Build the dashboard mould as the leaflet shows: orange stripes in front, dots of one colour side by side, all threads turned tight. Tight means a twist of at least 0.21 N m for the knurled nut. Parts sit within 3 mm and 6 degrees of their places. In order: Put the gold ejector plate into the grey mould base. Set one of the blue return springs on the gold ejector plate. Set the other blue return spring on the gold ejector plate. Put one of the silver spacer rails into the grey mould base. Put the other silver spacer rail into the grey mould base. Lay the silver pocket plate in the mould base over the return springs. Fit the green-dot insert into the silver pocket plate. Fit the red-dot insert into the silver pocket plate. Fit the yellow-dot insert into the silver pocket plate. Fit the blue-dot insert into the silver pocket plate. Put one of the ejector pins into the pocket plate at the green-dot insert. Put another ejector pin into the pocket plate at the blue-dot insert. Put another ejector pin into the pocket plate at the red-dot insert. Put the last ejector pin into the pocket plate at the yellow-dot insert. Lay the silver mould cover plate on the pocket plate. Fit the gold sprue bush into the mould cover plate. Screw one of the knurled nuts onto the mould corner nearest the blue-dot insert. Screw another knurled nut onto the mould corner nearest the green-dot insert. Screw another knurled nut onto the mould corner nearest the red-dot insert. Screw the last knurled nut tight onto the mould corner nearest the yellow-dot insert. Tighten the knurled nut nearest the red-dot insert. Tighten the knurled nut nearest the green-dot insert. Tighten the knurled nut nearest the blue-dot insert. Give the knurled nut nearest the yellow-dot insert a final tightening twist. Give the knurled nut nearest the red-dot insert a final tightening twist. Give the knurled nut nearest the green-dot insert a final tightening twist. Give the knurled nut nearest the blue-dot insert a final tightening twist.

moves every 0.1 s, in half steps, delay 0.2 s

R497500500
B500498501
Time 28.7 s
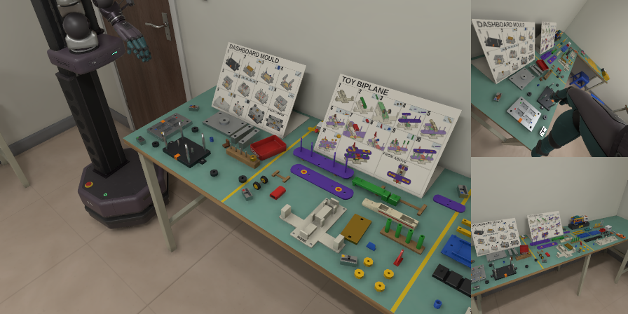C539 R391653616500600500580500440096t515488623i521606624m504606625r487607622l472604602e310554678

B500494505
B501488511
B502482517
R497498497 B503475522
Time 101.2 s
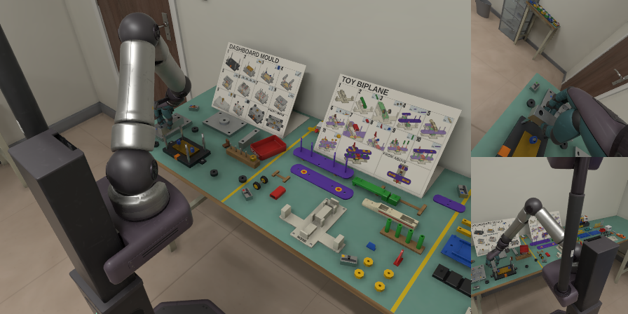C539 R418703561498600503426497567019t515529624i523563625m507563625r490542556l478542551e434585488

R500508497
hold
hold
hold
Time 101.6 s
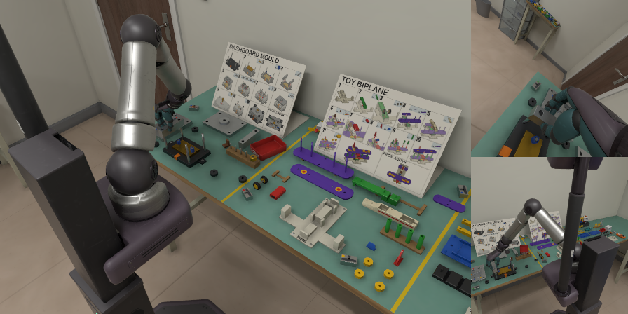C539 R418706561498600503426497567019t515529624i523563625m507563625r490542556l478542551e435586489

R500524497
R500552497
R500576497
R500578497
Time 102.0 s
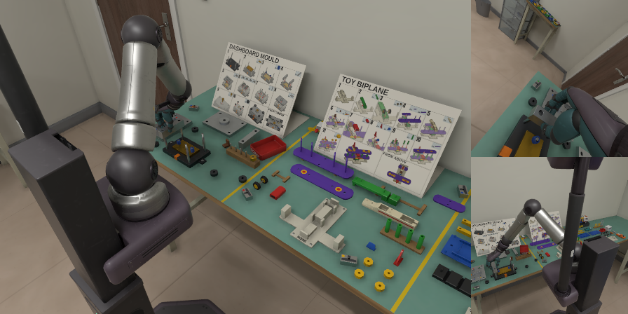C539 R418708561498600503426497567019t515529624i523563625m507563624r490542556l478542551e435587489

R500562497
R500540497
R500520497
hold
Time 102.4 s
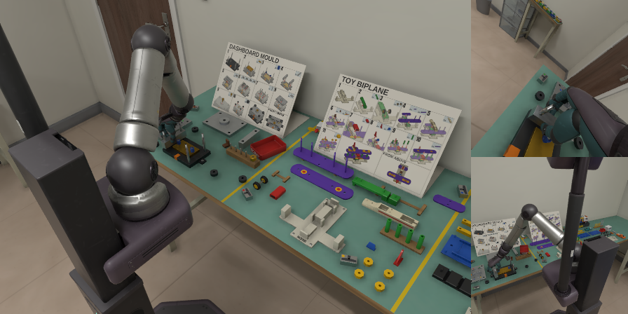C539 R418720561498600503426497567019t515529624i523563625m507563624r490542556l478542551e438595495

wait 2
R500500497t501512497i499494498m499495498
R500502497t500499500i500499500m500499500
Rt500498500i500502500m500502500
R501496496t500500499i500501500m500501500
R502462497t500499500i500503500m500503500
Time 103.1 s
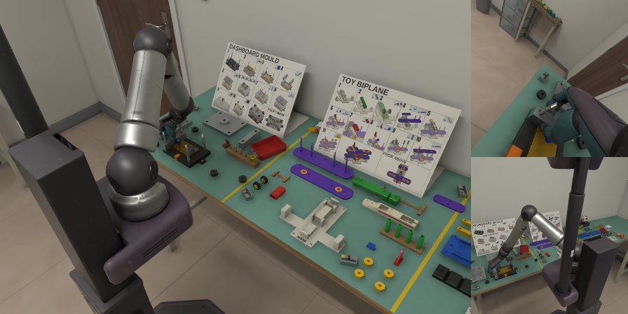C539 R418722561498600503426496567020t515528624i523563625m506563625r490542556l478542551e439597496

R502422497t500496500i500505500m500504500e488448469
R504386498t500495500i500506500m500506500r500499502l500500503
R512376497r500499506l501498505
R547398498t500499501r500499505l500499503
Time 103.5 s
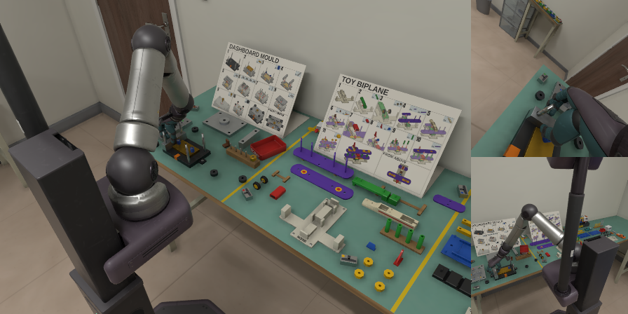C539 R418718561498600503426496567026t515526624i523567625m506566625r490542556l478542551e438594494

R588428499l501498504
R627460500499498502500r500500502l501499504
R646476499r500500502l501499503
R654490498r500500502l500500502
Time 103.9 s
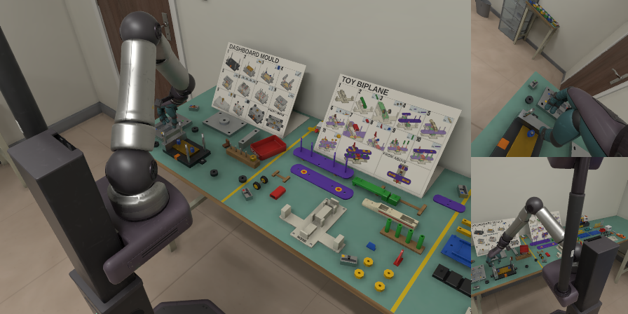C539 R424700561498600504426496567034t515522624i523571625m506571625r490541562l478540556e437583486

R655494496500498500500r500500502
R658498496500498500500r500500502
R660500497
R660508497500498500500e580556513
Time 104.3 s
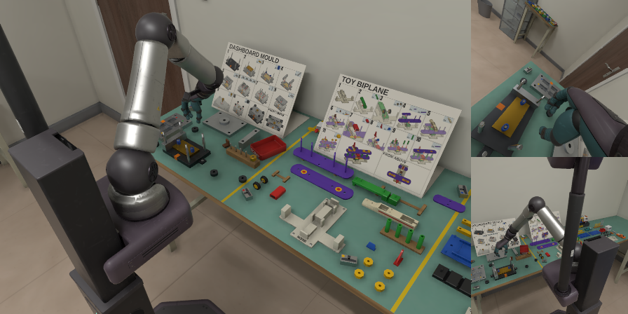C539 R449697561498600503425496566034t515522625i523571625m506571625r490541564l478539559e446586487

R654520498e585568514
R645542496500498500500
R630564497
R595582496
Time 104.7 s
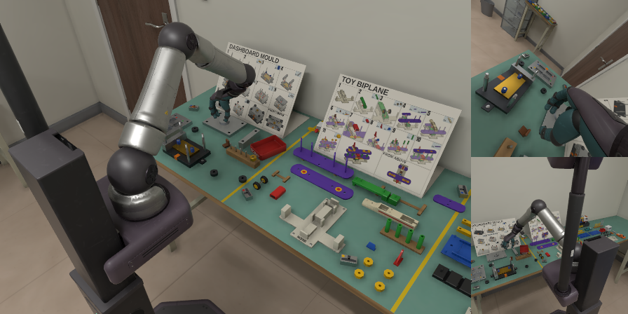C539 R476699562497600503424496565034t515522625i523571625m506571625r490541565l478539559e459594489

R557584498500498500500
R525560496
hold
hold
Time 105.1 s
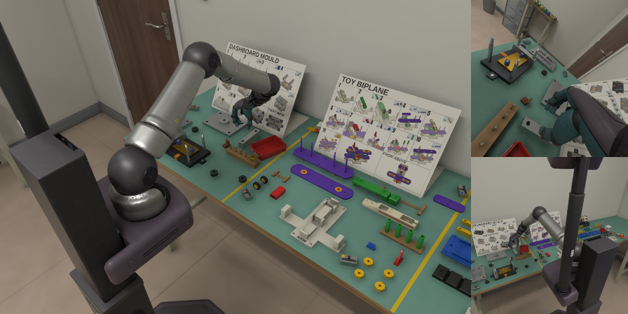C539 R494711561497600502424496564034t515522625i523571625m506571625r490541565l478539559e470609492

hold
hold
hold
hold
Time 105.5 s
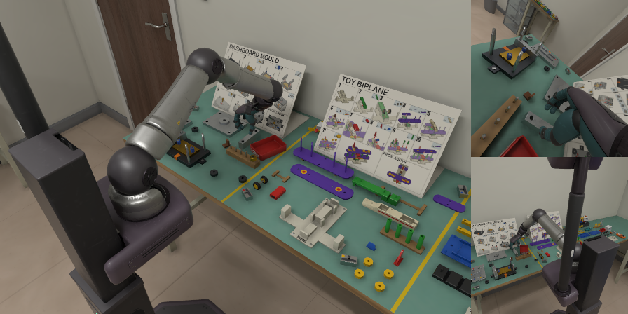C539 R495715561497600502423496564034t515522625i523571625m506571625r490541565l478539559e472613492

R500518497
R500538497
R500552497
R500552497t500507500i500495500m500496501
R500540497
R500528497t500506500i500495500m500495500
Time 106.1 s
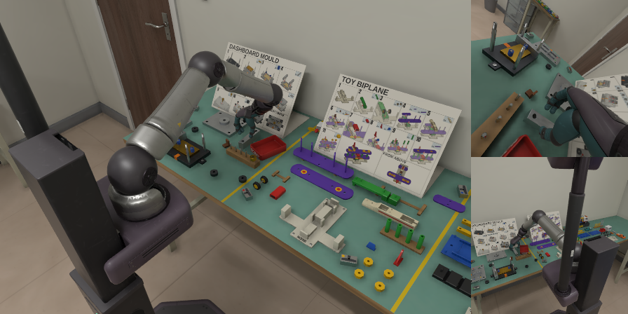C539 R495720561497600502423496564034t515522625i523571625m506571625r490541565l478539559e472616493

R500516497t500506500i500495500m500494500
R498506499t500500499i500495500m500494500
Rt500503499i500499500m500499500
Rt501513496i500495498m500496497r500500499l501500499
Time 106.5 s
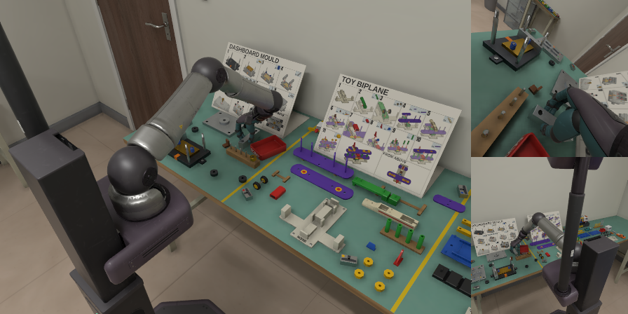C539 R495726561497600502423496564022t515529625i523566626m506565626r490541565l478539559e473621494

Rt502524493i499492497m499493496r500500497l501500497
Rt503528490i498488496m499489495
Rr500500497l501500497
Ri498487496m500488495r500500497l500500498
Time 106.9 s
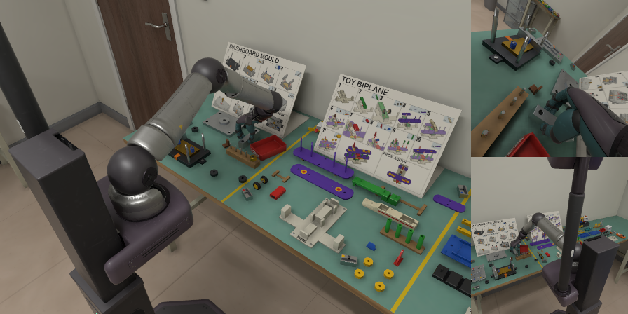C539 R495726561497600502423496564020t515530624i524564625m506564625r490541564l479539558e473621494

Rt503525491l500500498
Rr500500497l500500498
hold
Rr500501497l500501498
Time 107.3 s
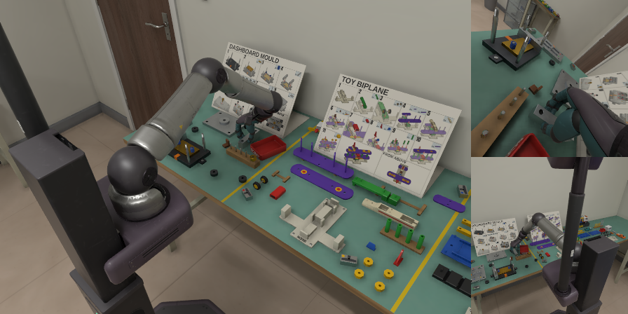C539 R495726561497600502423496564019t515531624i523564625m507564625r490540560l479539555e473621494

R500480497
R500450497e497466490
R495412496500504500500r499501499l500501499e489436484
R488382493500508500500
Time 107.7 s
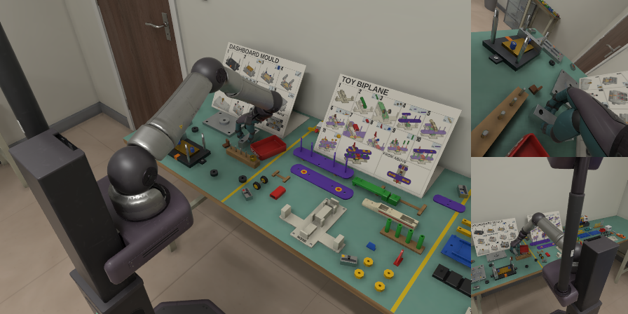C539 R495725561497600502423496564019t515531624i523564625m507564625r490541557l478540552e473621494

R480378490500526500500
R471398488500552500500r500501499l500501499
R466424485500578500500
R463444482500592500500
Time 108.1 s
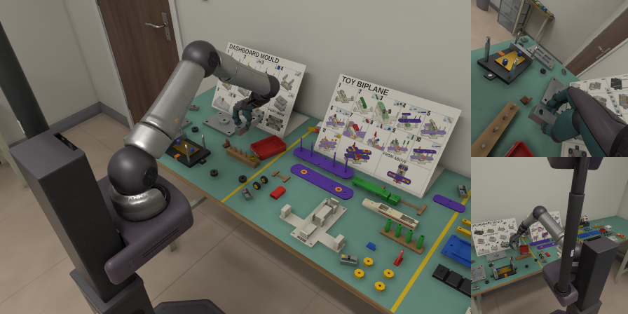C539 R493707561497600503429496570019t515531624i523564625m507564625r490542557l478541552e470607491

R460456480500598500500
R458464479498600499500
R454472481498600499500e423430462
R453476480498602499500e425442466
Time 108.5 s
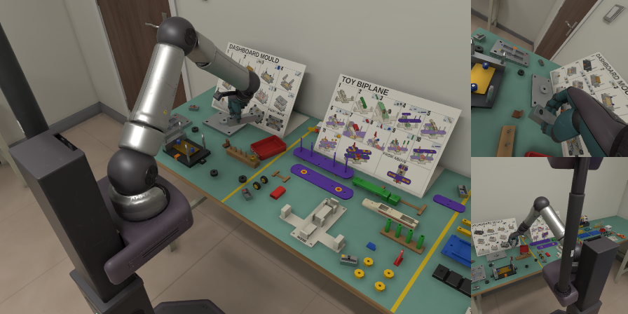C539 R486698559498600504474496596019t515531624i523564625m507564625r490543556l478542551e458588484

R453482480501602498500e424456475
R454486478500600497500
R452492477498598499500
R451496478498596499500
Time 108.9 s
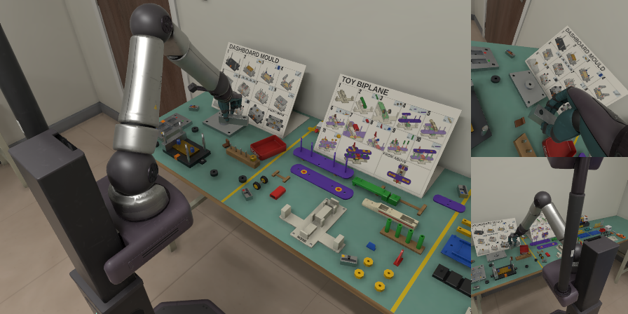C539 R479694556501600504532496595019t515531624i523564625m507564625r490543556l478542551e445577478

R452498481498596499500
R455498484500596497500
R453500482498598499500e458522523
R450500483498600499500e463530530
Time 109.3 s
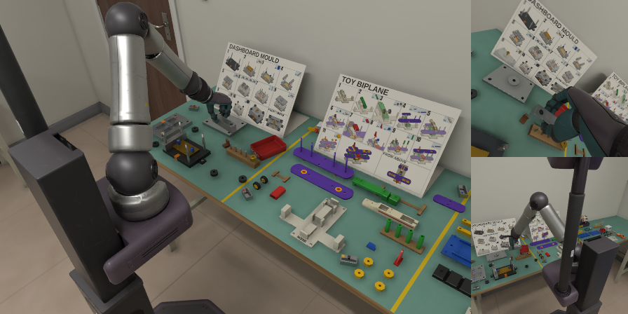C539 R471694553502600502578497563019t515531624i523564625m507564625r490543556l478542551e431575478

R448500483500600500500e468538536
R446500482500600500500e470544540
R446502482498598499500e475550544
R445504484498598499500e480554547
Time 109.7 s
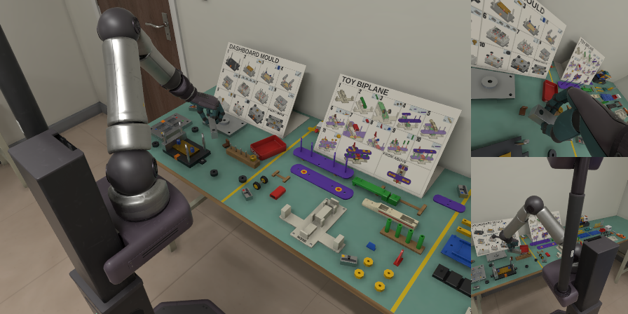C539 R463694550503600501599497510019t515531624i523564625m507564625r490543556l478542551e424579482

R445510484498596499500
R446518485500594500500
R458520486500576500500e487558540
R473514492500548500500
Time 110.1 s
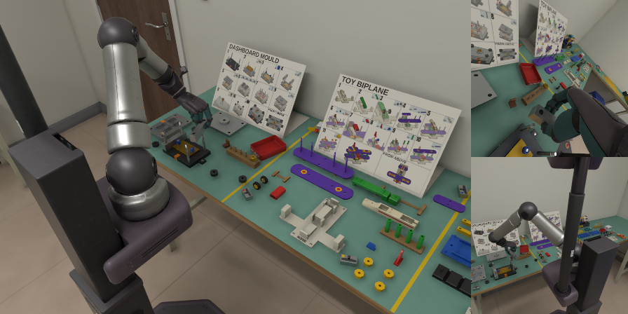C539 R454695546504600498589496455019t515531624i523564625m507564625r490543556l478542551e420587489

R490506497
hold
hold
hold
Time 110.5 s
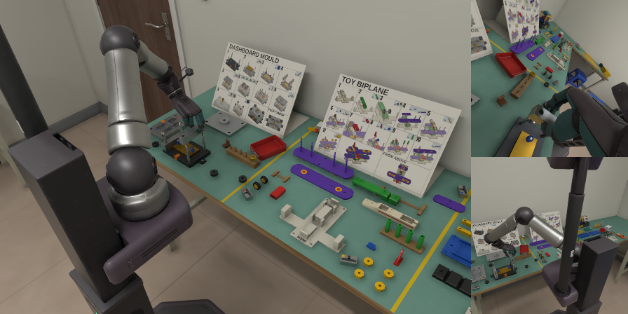C539 R449698545503600497573496432019t515531624i523564625m507564625r490543556l478542551e418594493

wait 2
R501500498499498502500
R503504500
R506508499499496502500
R504510498
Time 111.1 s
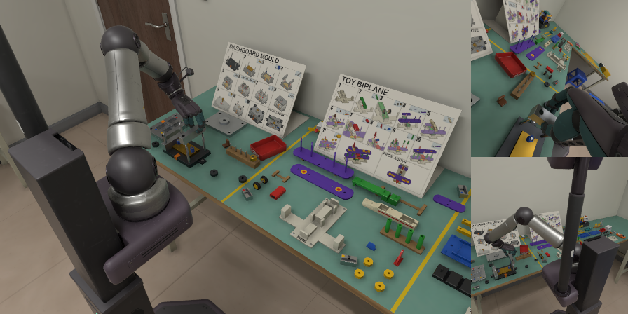C539 R449698545503600497573496432019t515531624i523564625m507564625r490543556l478542551e419594494

R502512497
R501512498
R501512498
R501512498
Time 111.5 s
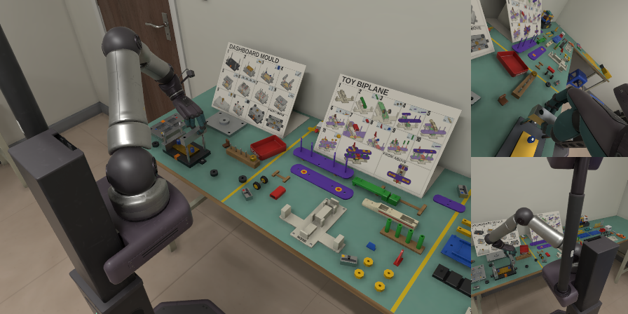C539 R450700545502600496574496433019t515531624i523564625m507564625r490543556l478542551e419595494

R500512497
R500512497
R500512497
R500512497
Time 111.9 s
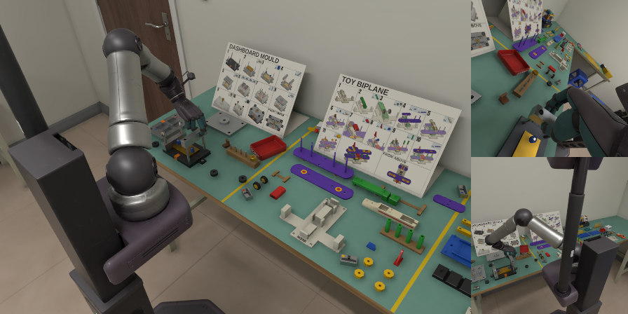C539 R450703546502600497574496433019t515531624i523564625m507564625r490543556l478542551e419597495

R500512497
R500510497
hold
hold
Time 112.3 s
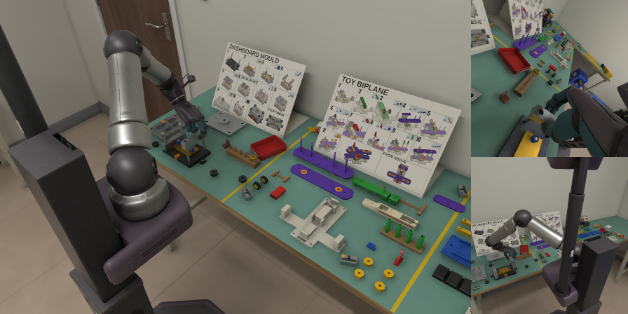C539 R450705545502600496574496433019t515531624i523564625m507564625r490543556l478542551e419598496

hold
hold
R501524498
R501552498
R501574498
